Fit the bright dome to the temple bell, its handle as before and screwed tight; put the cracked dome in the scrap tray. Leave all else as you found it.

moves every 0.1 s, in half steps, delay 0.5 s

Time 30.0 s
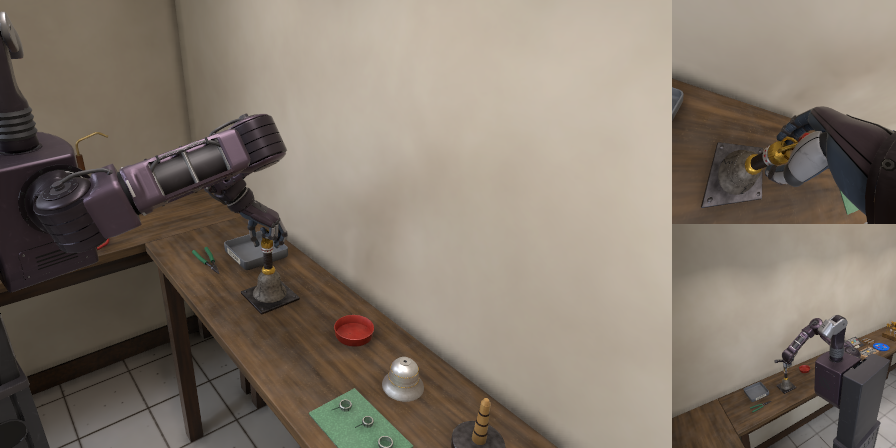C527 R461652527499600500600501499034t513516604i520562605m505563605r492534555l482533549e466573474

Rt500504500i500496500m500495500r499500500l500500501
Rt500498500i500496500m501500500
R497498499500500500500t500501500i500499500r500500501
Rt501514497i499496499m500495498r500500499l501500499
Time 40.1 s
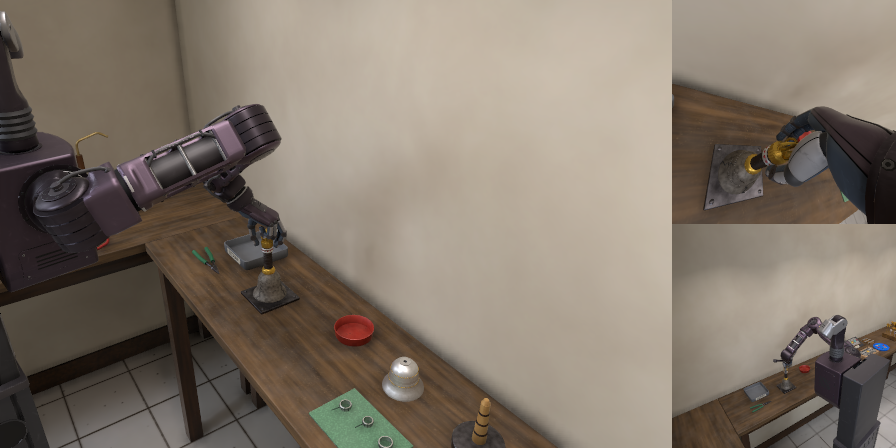C527 R461652527499600500600501491034t512516604i520563606m505562605r492534554l482533548e461568479

Rt501504499i499496499m500497499
R497498499500502500500t502516495i498491497m500492497r500500498l501501498
R497498499500502500500t503527490i498488496m499488495e496496502
R497498499500474500500t503529488i498486495m499487494r500500497e504490494
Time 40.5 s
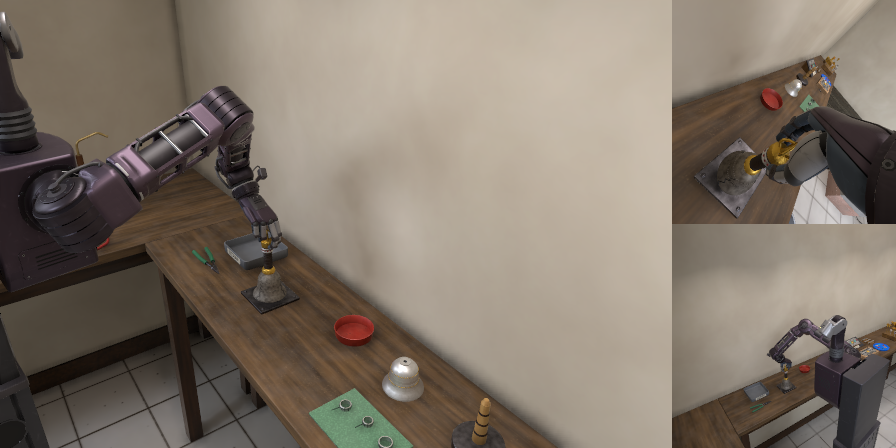C527 R461652527500600500566500425029t513519604i520560606m505561605r492534556l482533550e448566492

R497498499502428499500t503529488i498485495l500500498
R499498498502398499500m500487495r500500498
R498498496498390501500r500500498l500500498e541482448
R497498499498388501500r500500498l501500498e569508428
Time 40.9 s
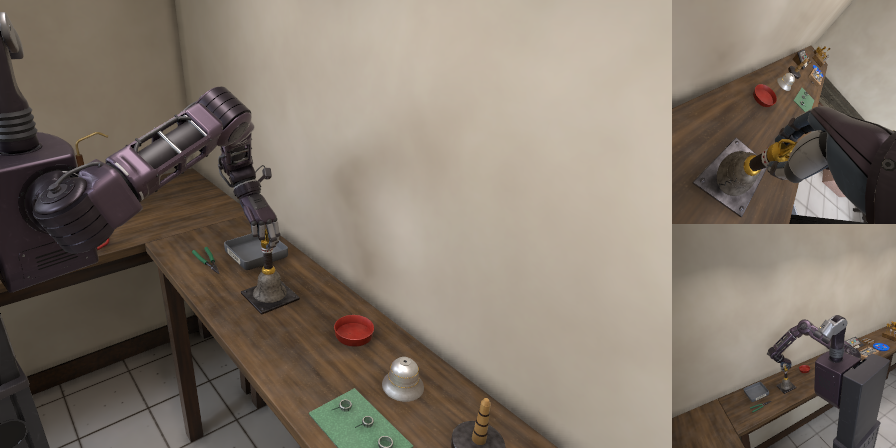C527 R461651527500600500562500421023t512522604i520556605m506557605r492534555l482533550e448567493

R500498500500388500500e573514417
R497500499503390501500r500500498l500500498e573528405
R496500500501390502500e577552390
R498498501500390500500e572568379
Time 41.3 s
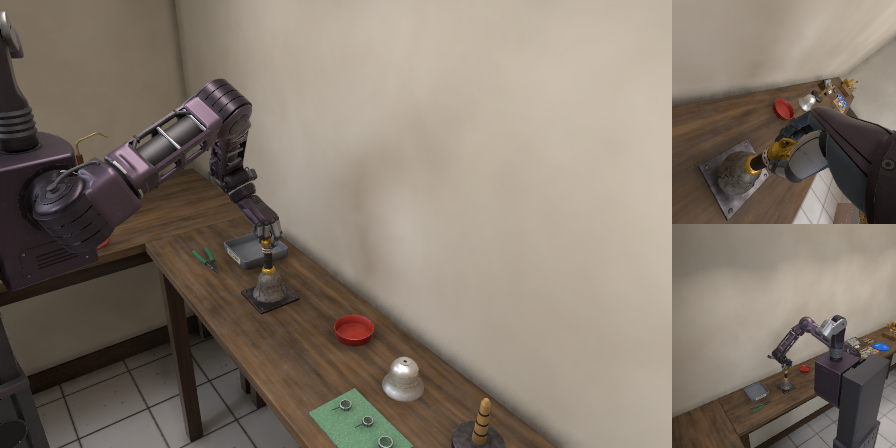C527 R461651527500600501590500455021t513523604i520556605m505557605r492533552l482533547e449561489

R502500499502390499500r500501498l500501499e554566384
R501500497500396500500e532548408
R499500498500404500500
R498500501501418502500t502521492i498488496m500490496
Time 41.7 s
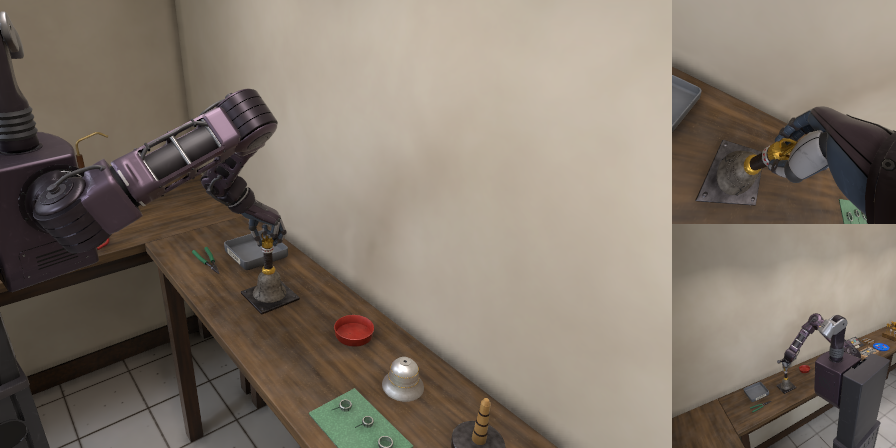C527 R461651527500600500593500537021t513523604i520556605m505557605r492533550l483533545e464564472

R501498502503450501500t500508498i499496499m500496499
R499500503502488499500t500499500i500501500m500501500e500500496
R496500500498532501500t500497500i500503500m500503500e513552480
R497500499498572501500t500496500i500505500m500505500
